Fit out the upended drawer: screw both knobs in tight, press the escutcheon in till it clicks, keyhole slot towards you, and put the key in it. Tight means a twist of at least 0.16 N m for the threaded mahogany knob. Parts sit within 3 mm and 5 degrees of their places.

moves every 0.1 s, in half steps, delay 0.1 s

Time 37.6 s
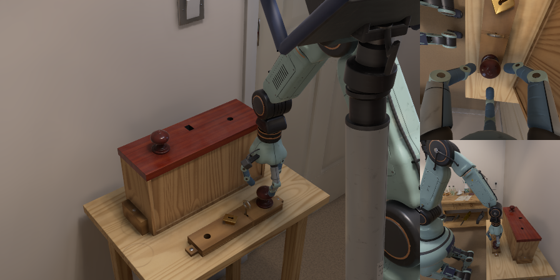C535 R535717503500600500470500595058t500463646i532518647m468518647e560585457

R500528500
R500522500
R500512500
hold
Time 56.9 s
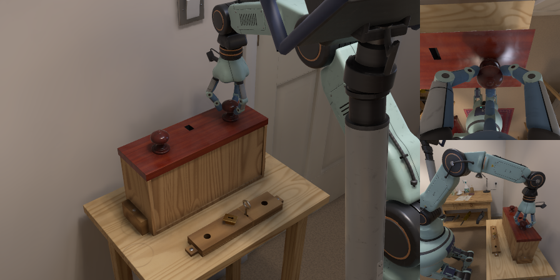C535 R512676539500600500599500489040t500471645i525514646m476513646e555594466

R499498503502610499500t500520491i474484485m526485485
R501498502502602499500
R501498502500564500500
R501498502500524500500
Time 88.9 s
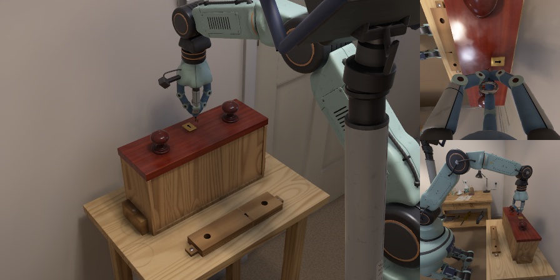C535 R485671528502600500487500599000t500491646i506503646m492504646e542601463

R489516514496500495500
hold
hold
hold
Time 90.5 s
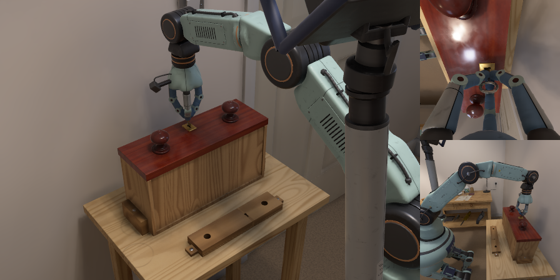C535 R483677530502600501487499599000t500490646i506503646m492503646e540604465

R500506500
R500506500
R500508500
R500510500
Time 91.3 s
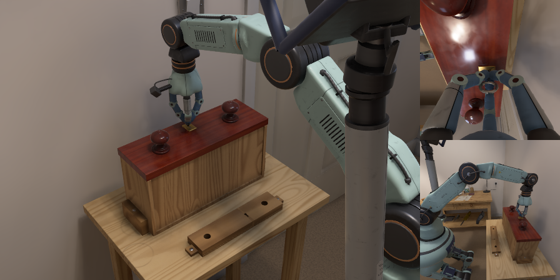C535 R483680530502600501487499599000t500490646i506503646m492503646e540604465

hold
R500504500497500499500
R500508500495500498500
R500508500494500496500
R500506500
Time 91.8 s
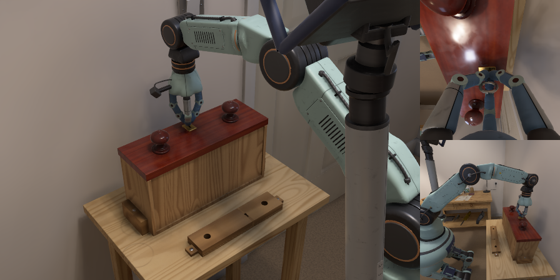C535 R483681530503600498487502599000t500490646i506503646m492503646e539607467

R498504501i492494495
R500504500t500507497i494496496m508495495
Rt500502499i498499499m503498499
Rt500499500i501501500m499500500
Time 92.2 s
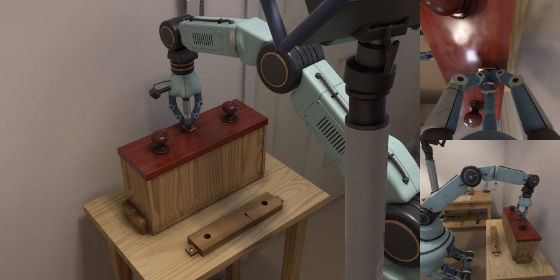C535 R483682530504600498487503599001t500490646i506503646m492504646e539607467

Rt500497500i502502500m497501500
Rt500495500i504502500m495502500
Rt500490500i511506500m491506500
Rt500493500i509506500m493505500
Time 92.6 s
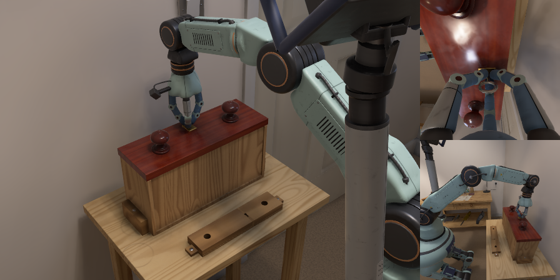C535 R483682530504600498487503599013t500484647i511506646m487506646e539607467

hold
hold
hold
hold
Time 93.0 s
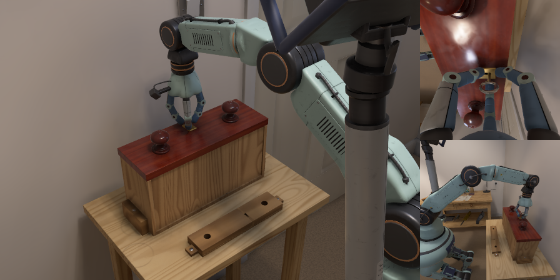C535 R483682530504600498487503599024t500480646i517510646m483509646e539607467

hold
hold
Rt500501500i500499500m501500500
R501500502497500503500t500502499i498499499m502499499
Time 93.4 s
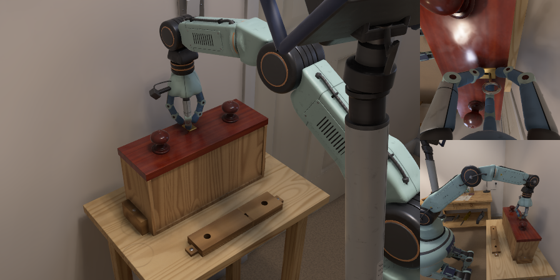C535 R483682530504600497487503599023t500480646i517510646m483510646e539607467

R502500504496498506500t500505498i494496497m507497497
R502500504497498503500t500501500i499500500m501500500
Rt500503499i497498499m504498499
Rt500505498i494496497m506496497
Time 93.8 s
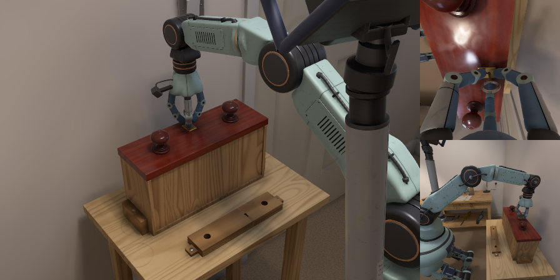C535 R483682530501600495487505599015t500484645i513508645m487508645e539608468

Rt500499501i501500501m499500501
Rt500500502i500500502m500500502
Rt500501502
Rt500504500i498499501m502499501
Rt500505500i497498500m504498500
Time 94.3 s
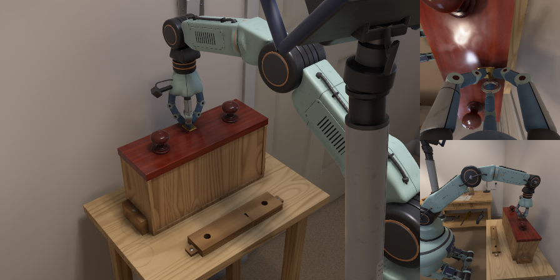C535 R483682530501600496487505599012t500486646i512507646m488507646e539608468

Rt500505500i496498500m504498500
Rt500504500i496498500m504498500
Rt500505500i496498500m504498500
Rt500499500i496498500m500499500
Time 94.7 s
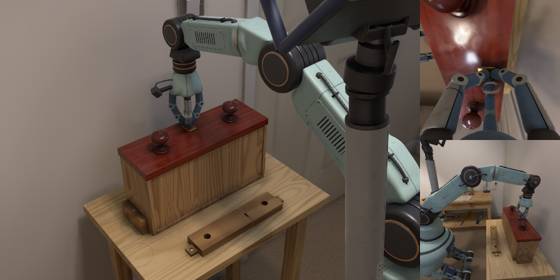C535 R483682530501600496487505599003t500491647i508505647m492505647e539608468

R500500500t500501499i499500499m502499499
Rt500505497i495497497m506496496
Rt500509496i492495495m510494494
Rt500507497i493496496m509495495
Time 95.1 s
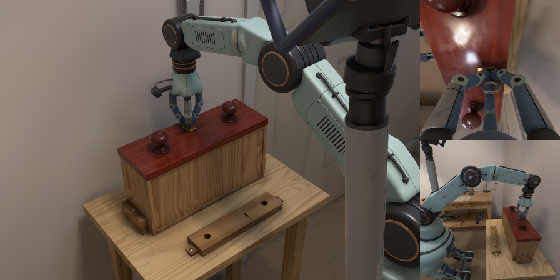C535 R483682530501600496487505599001t500491646i507504646m492504646e539608468

hold
Rm508495496
hold
hold
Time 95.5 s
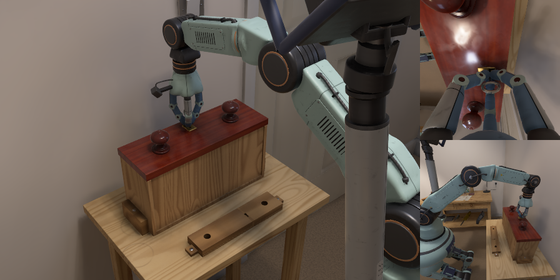C535 R483682530501600496487505599001t500491647i507504646m493505647e539608468

R501488502505500502500
R501478502510500502500
R501472497512498503500
R500474496512498503500
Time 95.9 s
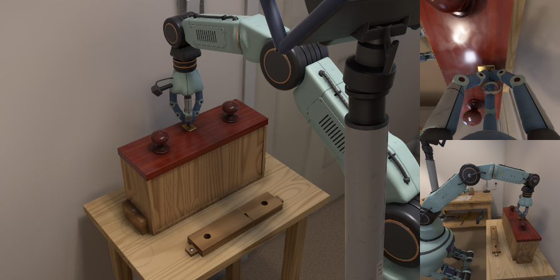C535 R483678530500600501486499599001t500491647i507504646m493504647e541603465

R502474495512500501500
R502478495510500502500
R500486496507500501500
hold
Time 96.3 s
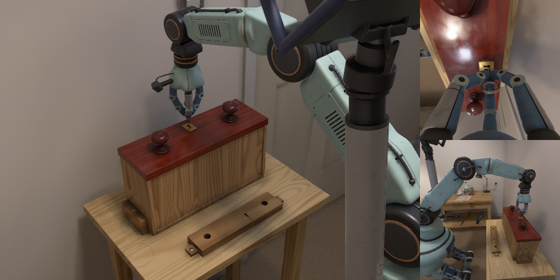C535 R484674530498600508486491599001t500491647i507504646m493504647e543597461

hold
hold
hold
hold
R501502502497500499500
